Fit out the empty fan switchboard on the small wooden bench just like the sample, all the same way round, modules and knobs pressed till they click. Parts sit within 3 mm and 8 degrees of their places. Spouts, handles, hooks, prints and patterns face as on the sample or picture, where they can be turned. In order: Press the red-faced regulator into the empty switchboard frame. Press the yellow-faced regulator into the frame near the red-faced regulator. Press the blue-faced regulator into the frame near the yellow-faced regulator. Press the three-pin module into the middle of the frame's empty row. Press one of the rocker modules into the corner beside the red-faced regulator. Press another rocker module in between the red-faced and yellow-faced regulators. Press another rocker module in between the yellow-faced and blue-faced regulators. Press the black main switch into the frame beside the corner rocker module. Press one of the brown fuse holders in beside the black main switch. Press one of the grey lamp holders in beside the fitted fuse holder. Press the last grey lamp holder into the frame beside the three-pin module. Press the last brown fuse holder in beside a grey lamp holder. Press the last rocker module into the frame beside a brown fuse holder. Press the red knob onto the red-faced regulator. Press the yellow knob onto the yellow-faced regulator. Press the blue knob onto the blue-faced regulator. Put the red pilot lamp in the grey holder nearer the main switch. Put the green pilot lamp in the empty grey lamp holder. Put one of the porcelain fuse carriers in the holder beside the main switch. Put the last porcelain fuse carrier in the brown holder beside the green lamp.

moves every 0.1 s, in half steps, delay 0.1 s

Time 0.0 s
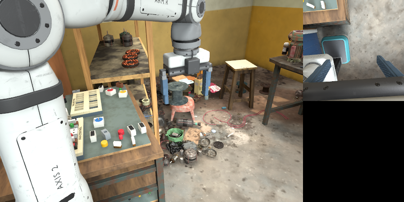C528 R520569378500600501596500528110e462504306

hold
R490502501
R472508502
R440518503
R406528504
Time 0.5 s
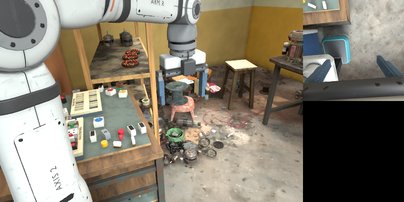C528 R514571379500600501596500528110e460504303

R378534506
R365536507
R361538505
R360538506
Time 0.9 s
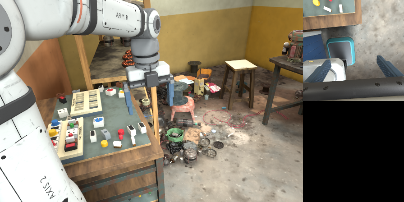C528 R488579380501600501596499528110e455505293

R358538508
R358540508
R362540506499500501500
R365538507
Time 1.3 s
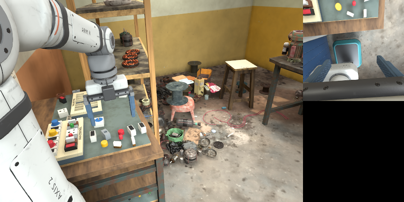C528 R459587381501600500596499528110e458505290

R385538507
R413538506
R449530503
R477520502
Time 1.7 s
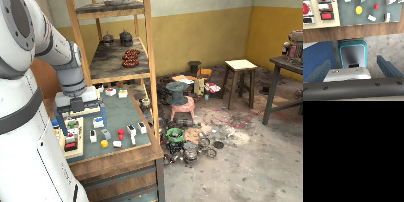C528 R440594381501600500596499528110e460504296

R494510500
hold
hold
R499500501
B500500498
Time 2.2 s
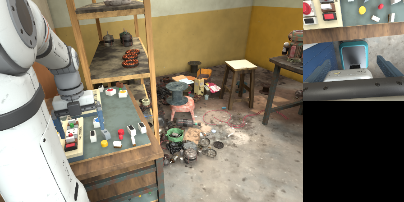C528 R439596381500600500596500528110e460504297

B500500493
B500500485
B500500474
R503500500 B500500463
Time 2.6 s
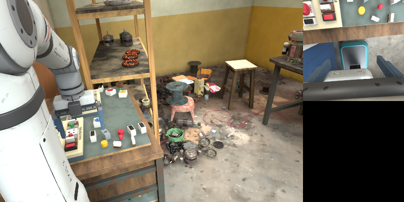C528 R441596382500600500597500526110e460504297

B500500453
B500500443
B500500434
B500500426
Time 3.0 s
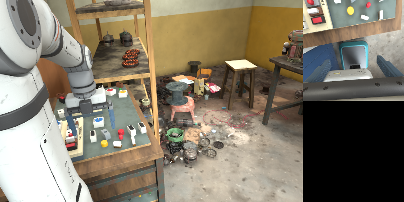C528 R451596384500600500599500516110e461504297

B499500417
B500500407
R503500500 B500499400
B500499394
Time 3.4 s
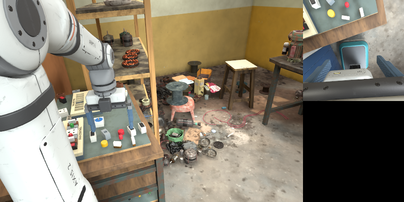C528 R468596384500600500600500499110e462504297

B499500387
B500499384
B501498382
B500499380
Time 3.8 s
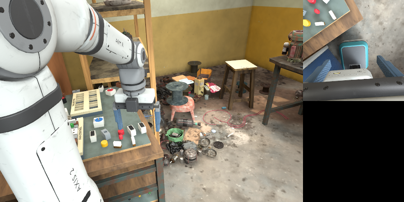C528 R491596381500600500597500476110e465504297

B498500377
B501496379
B500497379
B498500379
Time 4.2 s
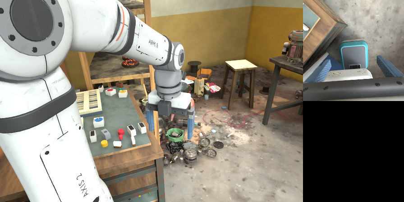C528 R511596373499600500589501455110e467504297

B501495385
B501495389
B497499395
B500494402
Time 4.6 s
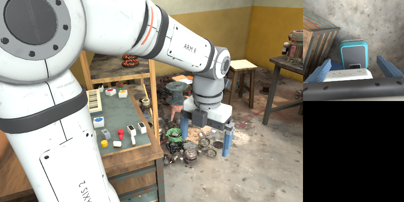C528 R531595355500600500572500430110e468504296

B500493408
B496497412
B498493417
B498492423
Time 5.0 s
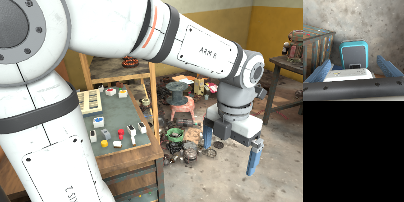C528 R545595340500600500556500417110e471504295

B496494427
R488496505 B497492433
B497490441
B496492448
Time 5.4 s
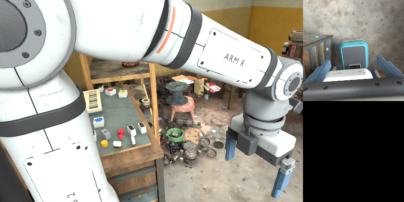C528 R552596328499600500544501410110e471504294

B497491456
B498490464
R503502500 B498491474
hold
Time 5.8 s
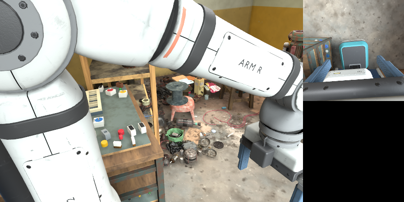C528 R554596322500600500538500407110e471504294

R500500503 B501490491
B504490496
B508490503
R500500500 B512491510
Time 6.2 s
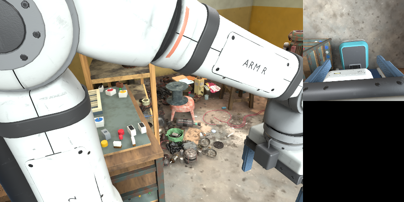C528 R556596321500600500536500407110e473504294

B515491516
B518491523
R500500500500498500500 B522492529
B526493536
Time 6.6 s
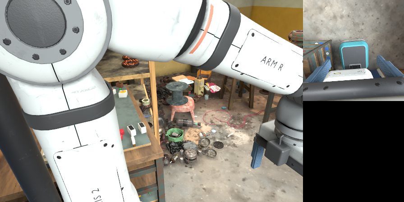C528 R563596324500600500536500407110e481504297

B529493544
B532494551
B535496557
R500500503 B538497561
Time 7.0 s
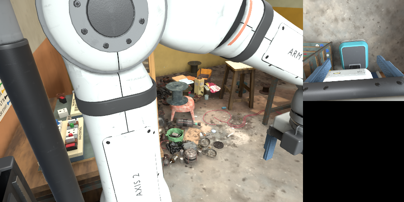C528 R574596332500600500540500408110e493504302

B541498562
B544499563
B546501564
B549502563
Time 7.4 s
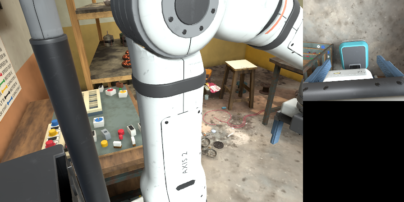C528 R587596348500600500547500412110e508504311

B551503562
B553504561
B554505561
B556506561
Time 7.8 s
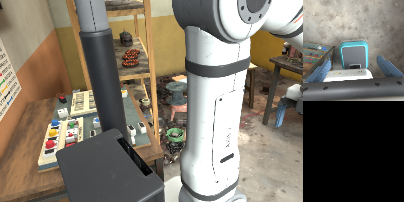C528 R601596368500600500556500417110e526504323

B558507559
B560508557
B561509555
B562509553
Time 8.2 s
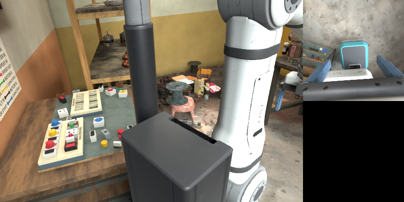C528 R612596389500600500565500424110e540504334

B563509547
B563509543
B563509538
B562509535
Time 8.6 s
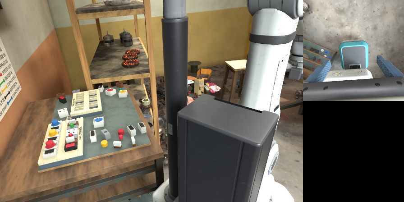C528 R623596421500600500576500435110e563504358

B562509532
B562509531
B562509531
B563509531
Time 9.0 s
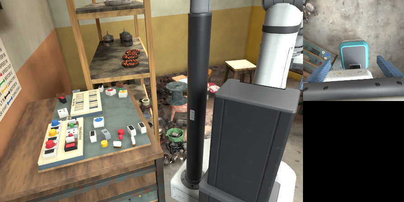C528 R631596448500600500582500443110e577504379

B563509532
B562509532
B561509531
B559509530
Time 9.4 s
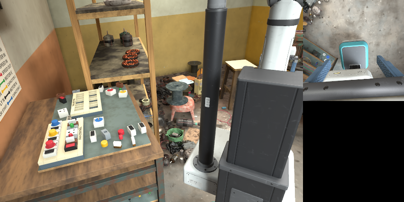C528 R636596474500600500588500452110e590504400

B557509529
B555509528
B553509526
R500500500 B551509525
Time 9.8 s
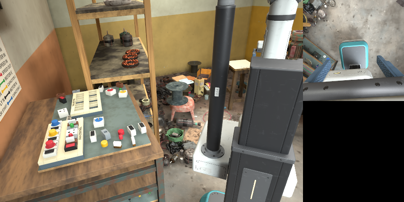C528 R638596499500600500592500461110e599504420

B548509523
B546509520
B543509518
R501500499 B540509517
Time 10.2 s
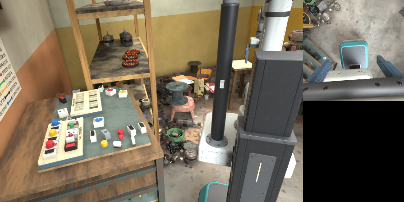C528 R638596520500600500595500468110e606504438

B536509514
B533509511
B530509508
B527509506
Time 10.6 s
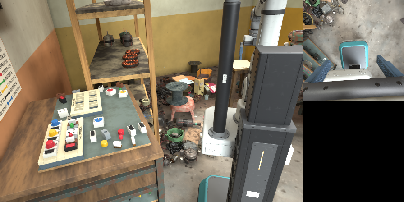C528 R636596535500600500597500474110e609504452

B523509503
B519509501
B516509499
R500500500 B512509496
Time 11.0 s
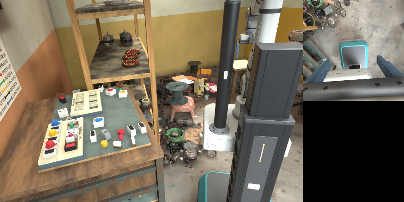C528 R635596544500600500598500478110e611504461

B508509495
B505509495
hold
hold
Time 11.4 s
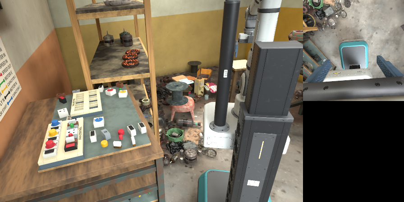C528 R636596548500600500598500478110e612504464

hold
hold
hold
B500500500
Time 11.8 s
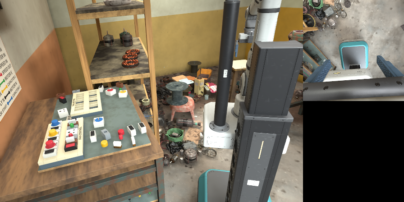C528 R636596548500600500598500478110e612504464

B501500503
B501500507
B502500514
B505500524
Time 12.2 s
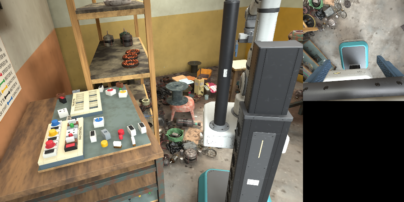C528 R636596549500600500598500478110e612504465

B507500532
R499500501 B510500539
B512500544
B514501548
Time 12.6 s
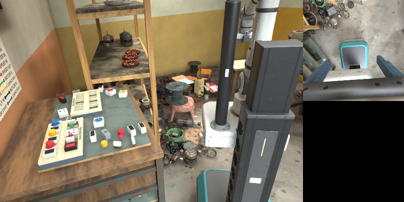C528 R628596554500600500599500486110e612504469

B515501554
B517501560
B519501565
B520501571
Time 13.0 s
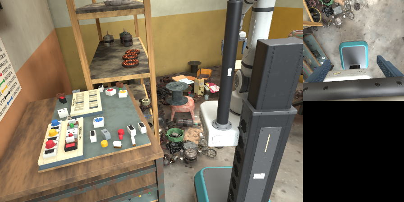C528 R616596563500600500600500500110e611504476

R500500500 B522502577
B523503582
R497500500 B525503587
B526504590
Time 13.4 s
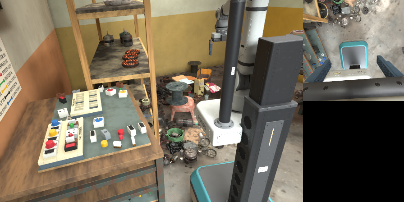C528 R597596571500600500598500519110e608504485

B527504592
B527504595
B528506599
B530507602
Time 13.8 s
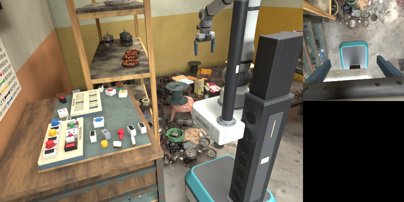C528 R572595577500600500591500540110e603504496

B528505602
B531508603
B533511600
B529504593
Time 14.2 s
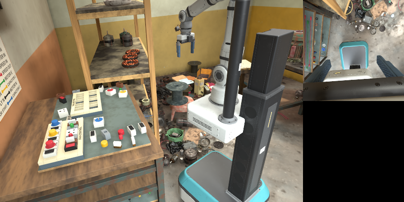C528 R540596576501600500577500563110e594504506

B529507597
B533512589
B530507585
B530508591
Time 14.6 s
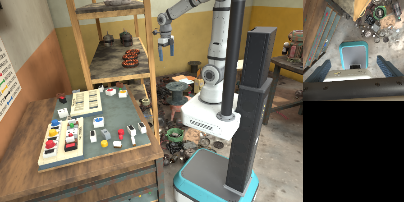C528 R515596566500600500557500582110e584504513

B533513586
B538508587
B533501580
B532504590
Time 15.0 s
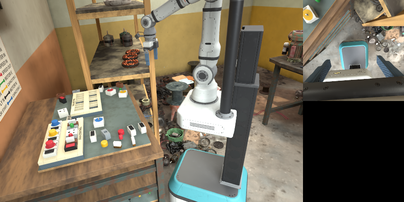C528 R492595553499600499537501593110e570504516

B528504592
B523503593
B526509582
B524509571
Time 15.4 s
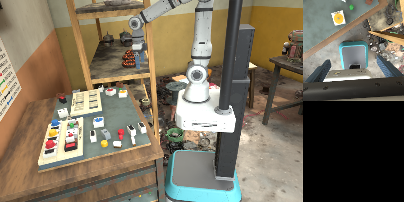C528 R471596530500600500512500599110e557504516

B521505563
B522508559
R492504491 B521509556
B517506553
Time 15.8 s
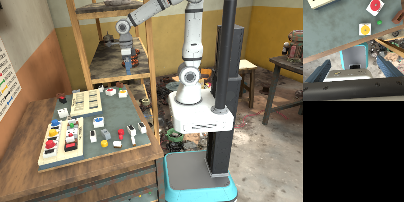C528 R460596513501600500493500600110e548504516

B517509551
B515510547
B512508544
B511510540
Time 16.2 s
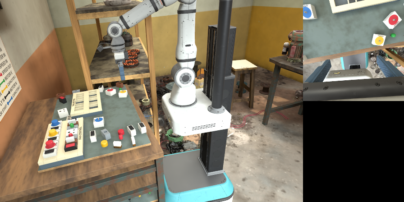C528 R454596502500600500481500598110e542504514

B509511535
B507510531
B505511526
B504511521
